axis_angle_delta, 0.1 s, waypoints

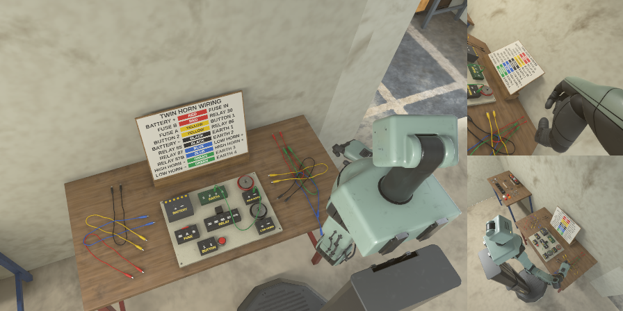R 420 -258 342, 49 5 -87, 76 47 45, 12, tips 22 34 129, 24 78 130, 8 53 88, -14 49 79. Base. Camera -202 447 1574, 52 -21 -83, -34 -94 3

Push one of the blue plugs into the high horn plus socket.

position: -1.9 1.5 -10.0; rotation: 0.43 0.85 0.30 15.6; gripper: 1.2; thumb: 0.0 0.0 0.0; index: 0.0 0.0 0.0; middle: 0.0 0.0 0.0; ring: 0.0 0.0 0.0
base: 0.0 0.0 0.0
